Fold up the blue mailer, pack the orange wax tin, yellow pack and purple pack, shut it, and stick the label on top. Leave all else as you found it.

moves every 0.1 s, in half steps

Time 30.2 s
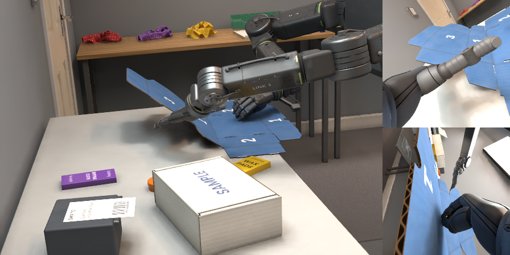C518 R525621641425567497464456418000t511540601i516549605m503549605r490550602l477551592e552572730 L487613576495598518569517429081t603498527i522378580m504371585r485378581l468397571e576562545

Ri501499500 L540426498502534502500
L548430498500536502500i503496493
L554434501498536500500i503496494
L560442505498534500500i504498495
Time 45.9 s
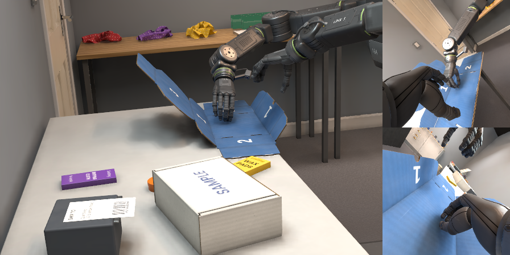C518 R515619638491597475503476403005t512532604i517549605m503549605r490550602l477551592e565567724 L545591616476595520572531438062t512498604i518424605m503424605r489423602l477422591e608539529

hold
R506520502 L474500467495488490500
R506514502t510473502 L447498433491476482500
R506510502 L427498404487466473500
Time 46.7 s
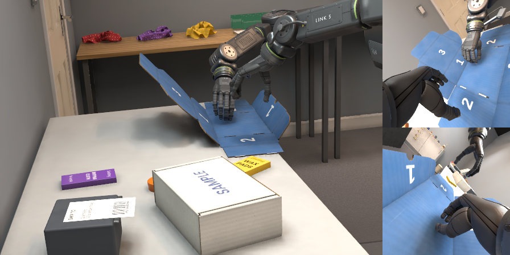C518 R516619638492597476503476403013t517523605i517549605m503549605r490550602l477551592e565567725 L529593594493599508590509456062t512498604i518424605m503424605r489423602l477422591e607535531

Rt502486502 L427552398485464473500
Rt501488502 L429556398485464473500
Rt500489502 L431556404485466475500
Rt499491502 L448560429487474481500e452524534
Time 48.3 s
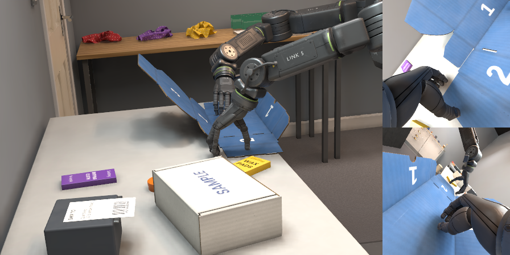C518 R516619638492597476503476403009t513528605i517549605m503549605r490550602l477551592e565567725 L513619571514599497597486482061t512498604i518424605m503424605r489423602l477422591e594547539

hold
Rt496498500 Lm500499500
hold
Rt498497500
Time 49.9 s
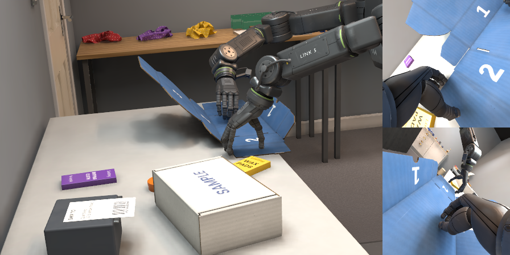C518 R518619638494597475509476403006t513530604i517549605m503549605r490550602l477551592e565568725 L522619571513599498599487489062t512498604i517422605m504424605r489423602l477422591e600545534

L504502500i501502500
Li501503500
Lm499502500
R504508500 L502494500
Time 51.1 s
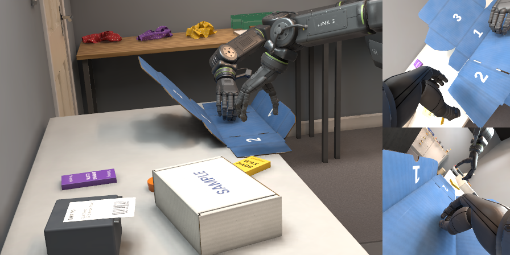C518 R518620639494597475509476403004t514533603i517549605m503549605r490550602l477551592e565568725 L533598573513599498599487489062t512498604i518424606m503423605r489423602l477422591e609538529

Rt500489503 L550466507
R502522496500498500500
Rt501489503
hold
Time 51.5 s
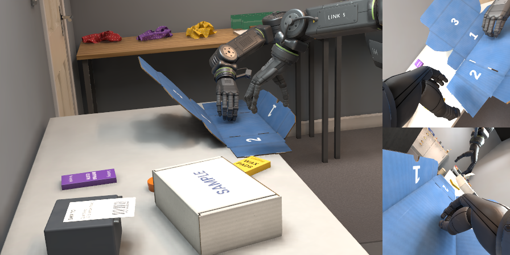C518 R518620639493597475510476403004t514532603i517549605m503549605r490550602l477551592e565569725 L538595574513599498598486489062t512498604i518424606m503423605r489423602l477422591e614537526

Rt500488503
Rt499487503
hold
Rt499486503 L498502498
L498502496
hold
Rt498486503 L498500498
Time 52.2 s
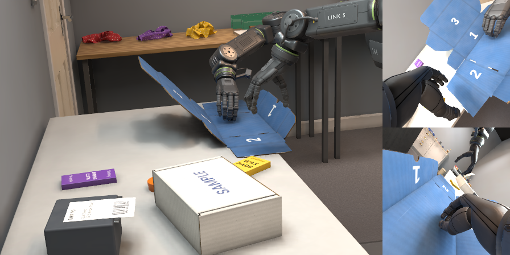C518 R518619639493597475510476403005t514532604i517549605m503549605r490550602l477551592e565569725 L538595573514599498598486489062t512498604i518424606m503423605r489423602l477422591e614537526

Rt498485503
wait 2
Rt498484503 L454500498504516508500t501503500i500497499m500497500r500497500l500498499e481498511
L408502497505532516500t501509501i500491500m500492500r500492500l500494497
Rt498484503 L376508496505542522500t501513499i500490499m500487500r500488500l500493497
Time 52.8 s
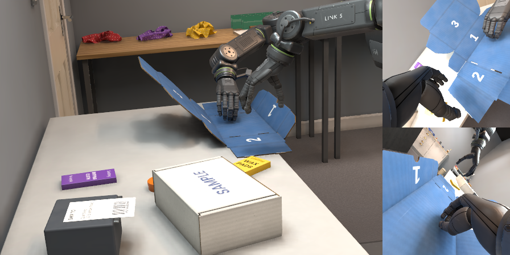C518 R518619639493597475510476403005t513531604i517549605m503549605r490550602l477551592e565569725 L532595573510599499598490482068t513501604i518420606m503421605r489420602l477421590e611537528

Rt498484503 L372522495505542522500t500510499r500490500
L394548497503530516500i500496499l499494497
L418574500l499495498e442542535
Rt497483503 L442588505l500497498e450538533
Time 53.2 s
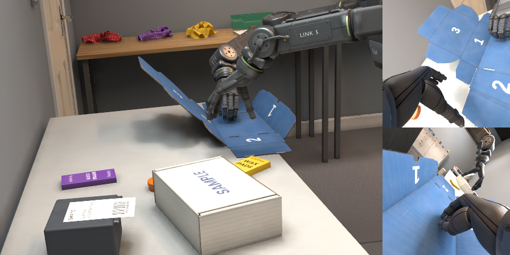C518 R518619639493597475510476403005t514531604i517549605m503549605r490550602l477551592e565569725 L513601573501600500593499463081t513511603i518413605m503410605r489410602l476414587e601543534

L457588510
L473574521
Rt496483503 L482554531
L490530530
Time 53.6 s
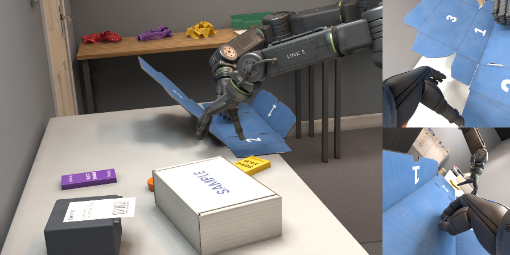C518 R518619638493597475510476403006t513531604i517549605m503549605r490550602l477551592e565568725 L508612575500600500593499463081t513511603i518412605m503410605r489410602l477415587e594548538

L495514518
hold
hold
hold
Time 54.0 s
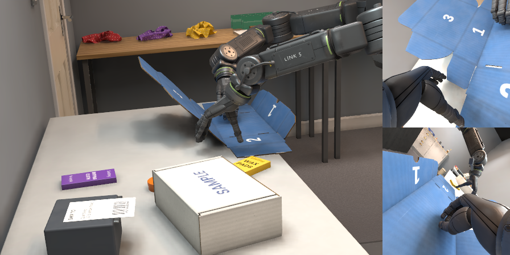C518 R518619639493597475510476403006t513531604i517549605m503549605r490550602l477551592e565568725 L507615578500600500593500463081t513511603i518412605m503410605r489410602l477415587e593549539

L518498505502502502500
L538494510502506502500
Rt496482502 L554488509502512506500
L560484505504518506500
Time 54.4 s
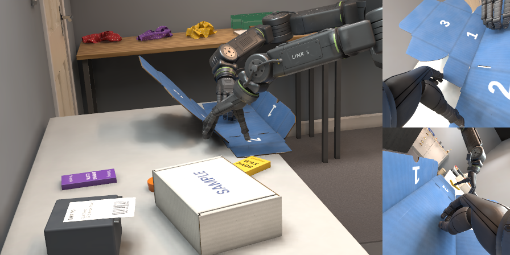C518 R518619638493597475510476403006t513531604i517549605m503549605r490550602l477551592e565568725 L513613579497600501591503460081t513511603i517410604m503410605r489410602l477415587e596548536

L562486509506526508500e552494459
L559490517505534510500
L549494529507540510500
L534496538507542510500
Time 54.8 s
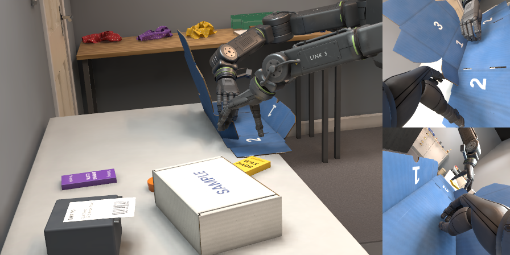C518 R518619638493597475510476403006t513530604i517549605m503549605r490550602l477551592e565569725 L521611581492600504584509446081t513511603i517411604m503410605r489410602l477415587e604548530

L520498545508540506500i502501500
L509498553506534504500
Rt496483503 L499500558
L491502562502506502500i501497499
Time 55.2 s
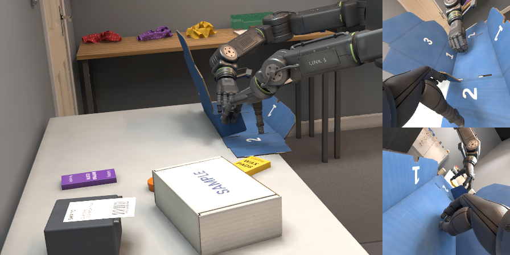C518 R518619638493597475510476403006t513530604i517549605m503549605r490550602l477551592e565568725 L524611589490599509571514431081t513511603i518416606m503410605r489410602l477415587e604551530

L485504563500486500500i501495498e460470534
L483506565500472500500i501493498
L479508563500466500500
L475512561500466500500i501493498
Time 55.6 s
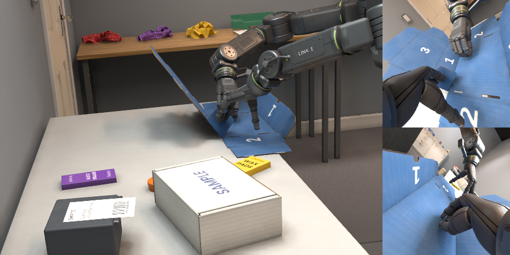C518 R518619639493597475510476403006t513531604i517549605m503549605r490550602l477551592e565569725 L521612601489599508580514441081t513511603i518412605m503410605r489410602l477415587e597546536

L467518552500472500500
L464522540502480500500
L484510509502496500500
L511494477500514500500i499502501e517484485
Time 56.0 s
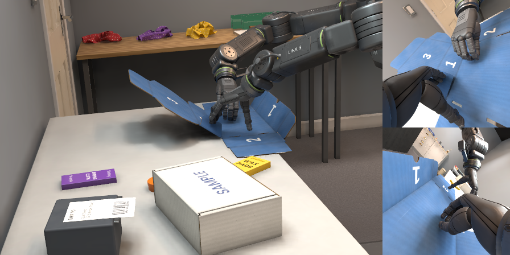C518 R518619639494597475510476403005t513531604i517549605m503549605r490550602l477551592e565569725 L517614606488599507585514449081t513511603i519408603m503411605r489410602l477415587e591547542

L529482449500528500500e538472466
L533480436500534500500i499503501
L530484429500534500500
L524482429502532500500
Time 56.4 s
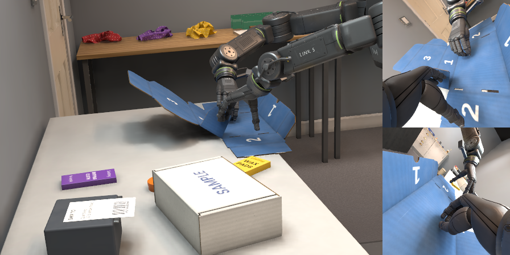C518 R518619639493597475510476403005t513531604i517549605m503549605r490550602l477551592e565568725 L522611597489599508576514436081t513511603i518411604m503410605r489410602l477414587e598545536

L517466435502524500500
Rt496481502 L513442447500516500500
L508410460
L505396474e527466487
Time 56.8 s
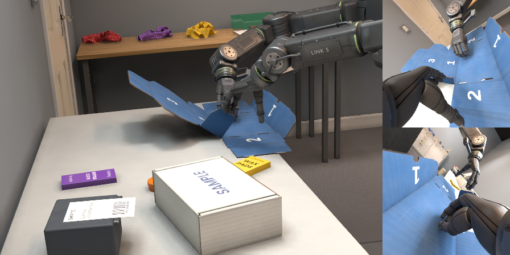C518 R518619638493597475510476403006t513530604i517549605m503549605r490550602l477551592e565568725 L524600587490599510568514428081t513511603i518411604m503410605r489410602l477414587e605547529

L501416486e516468495
hold
Rt496482503
L498498500
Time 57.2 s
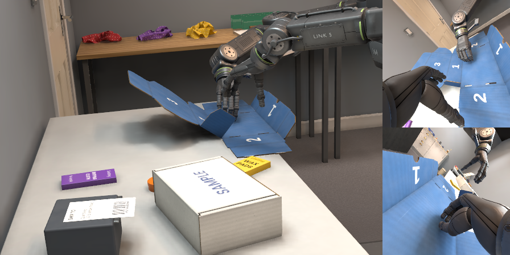C518 R518619638493597475510476403006t513530604i517549605m503549605r490550602l477551592e565569725 L525592586490599510568514428081t513511603i518411604m503410605r489410602l477414587e608543529

hold
hold
L542508498504508502500
L584516494506516502500
L621522490508522504500
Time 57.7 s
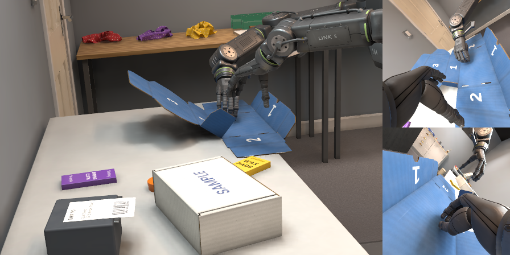C518 R518619639494597475510476403006t513531604i517549605m503549605r490550602l477551592e565569725 L530593586490599511565515426081t513511603i518411604m503410605r489410602l477414587e612545526

Rt495482503 L633524489508524504500e607530451
L635524491508526504500
L635524493508526502500
R500524500 L635524493508526502500
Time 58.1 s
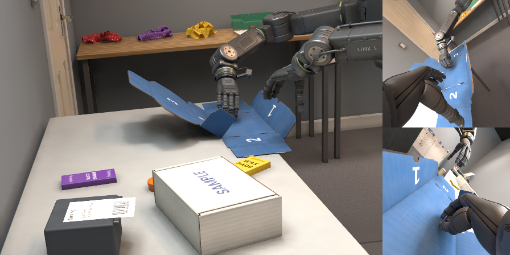C518 R519619638493597475510476403006t513531604i517549605m503549605r490550602l477551592e565569725 L552597584488598517554521418081t513511603i518411604m503410605r489410602l477414587e630550518

L631530493506526502500
L608556496504520502500
L578586500
L542612502502506498500
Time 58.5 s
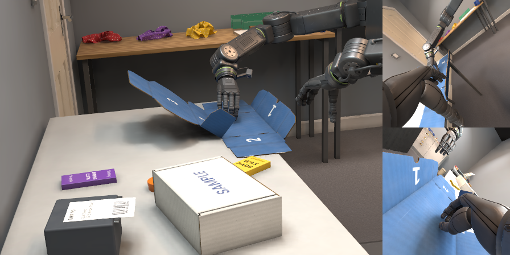C518 R519619638493597475510476403006t512530605i517549605m503549605r490550602l477551592e565569725 L571604583488597521544524413081t513511603i518411604m503410605r489410602l477414587e646557516

Rt497483502 L516620501
L502590500
hold
Rt497483502
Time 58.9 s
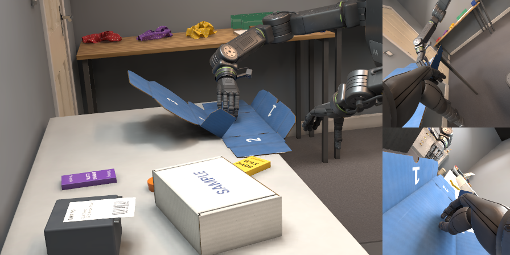C518 R519619638493597475510476403006t512530604i517549605m503549605r490550602l477551592e565569725 L573620583489597522543524413081t513511603i518411604m503410605r489410602l477414587e644558516

hold
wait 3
Rt498483502 L496500502
hold
hold
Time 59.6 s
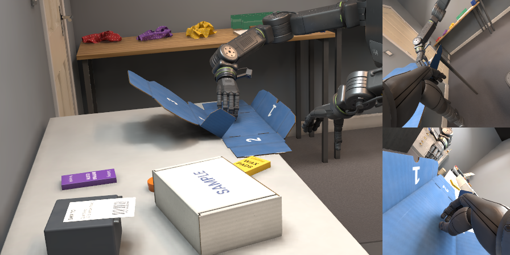C518 R519619638493597475510476403006t513530604i517549605m503549605r490550602l477551592e565569725 L573620584489597522543524413081t513511603i518411604m503410605r489410602l477414587e644559516

Rt498483503
L498500502
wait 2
L480500499500498500500
L462498494
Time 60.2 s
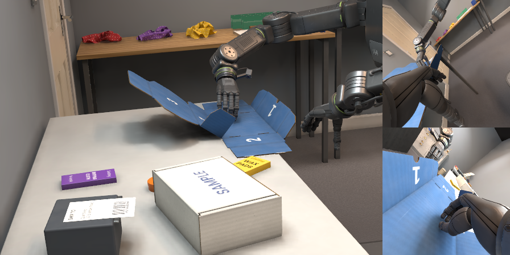C518 R519619638493597475510476403006t513530604i517549605m503549605r490550602l477551592e565569725 L572620583489597522543524413081t513511603i518411604m503410605r489410602l477414587e644558516

L450486491500494500500
L448476491500490500500e472488501
L448468493500486500500e472486503
L448468497500486500500e472486505
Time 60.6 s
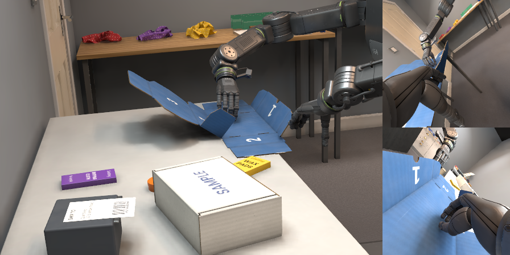C518 R518619638493597475510476403006t513530604i517549605m503549605r490550602l477551592e565568725 L564616582488597521548524416081t513511603i518411604m503410605r490411603l477414587e639557517

Rt498484503 L444474499500486500500e466488502
L442478505500488500500e459486510
L439484513
L441488521500498500500
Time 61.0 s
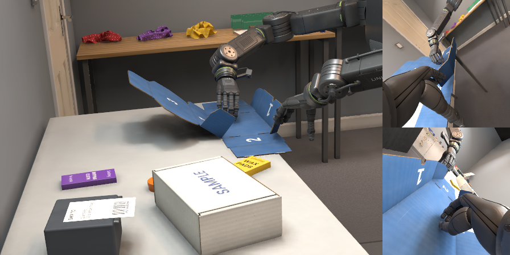C518 R518619638493597475510476403006t513531604i517549605m503549605r490550602l477551592e565568725 L554613583487597520553524419081t513511603i518411604m504411605r489410602l477414587e632555518

L443492527500506502500
L446494531500510502500
L454496536498520500500
L462498540496530498500
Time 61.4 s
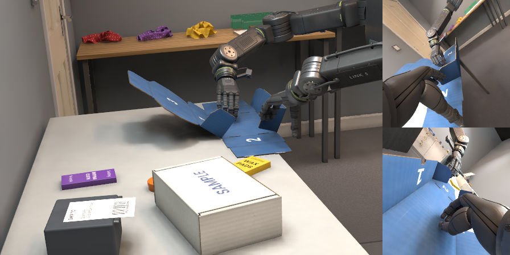C518 R518619638493597475510476403006t513531604i517549605m503549605r490550602l477551592e565568725 L546612588488597521547524415081t513511603i518411604m503411605r489410602l477414587e621554521

L472498543496538498500
L478498543496540500500
L486498539496542500500
L490498538496542500500e444504531
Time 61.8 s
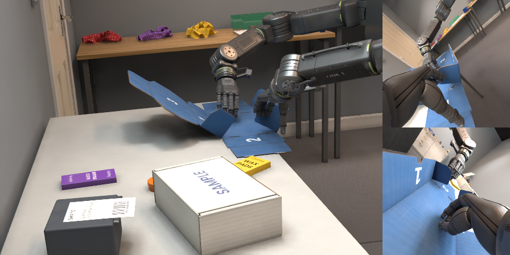C518 R518619638493597475510476403006t513531604i517549605m503549605r490550602l477551592e565568725 L543611595494598521526521406081t513511603i518412604m503410605r489410602l477414587e611555525

L496500542498542500500e446502531
L499504550500542500500
L507512554500538500500i500498499
L513518555500532500500i500497499
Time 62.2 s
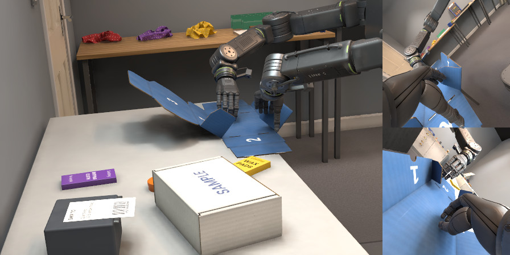C518 R518619638493597475510476403006t513531604i517549605m503549605r490550602l477551592e565568725 L543612603499598521503521402081t513511603i517412604m503410605r489410602l477414587e602556531

Rt497483503 L521526549
L526528537
L510512507500496498500i501499499
L489490473500488500500
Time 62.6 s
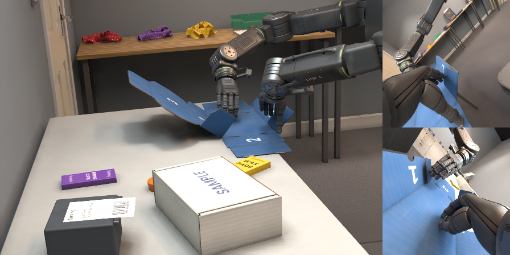C518 R518619639493597475510476403005t513531604i517549605m503549605r490550602l477551592e565568725 L546615607500598521499521402081t513511603i517410603m503410605r489410602l477414587e600558533

L477476449500478500500i501500500e525482479
Rt497482502 L475474437500470500500i501502501
L486480431500460500500i500505502
L496484432502454500500
